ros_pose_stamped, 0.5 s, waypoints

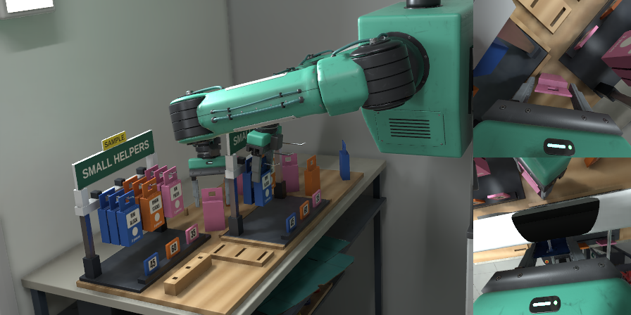R 462 18 183, 15 0 -99, 0 -100 0, 55. L 606 40 96, -12 21 -97, 86 51 0, 72. Base. Camera -272 1444 724, 47 -83 -29, -88 -47 -8
right_pose: {position: {x: 0.4625, y: 0.0182, z: 0.1825}, orientation: {x: 0.997, y: -0.002, z: 0.076, w: 0.002}}
right_gripper: {position: 0.0554}
left_pose: {position: {x: 0.6056, y: 0.0405, z: 0.0962}, orientation: {x: -0.493, y: -0.861, z: -0.063, w: 0.107}}
left_gripper: {position: 0.0716}
base: {forward: 0.0000, left: 0.0000, turn_left: 0.000}

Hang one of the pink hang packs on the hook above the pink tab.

right_pose: {position: {x: 0.4625, y: 0.0190, z: 0.1848}, orientation: {x: 0.997, y: -0.002, z: 0.076, w: 0.002}}
right_gripper: {position: 0.0724}
left_pose: {position: {x: 0.6054, y: 0.0402, z: 0.0962}, orientation: {x: -0.493, y: -0.861, z: -0.063, w: 0.107}}
left_gripper: {position: 0.0536}
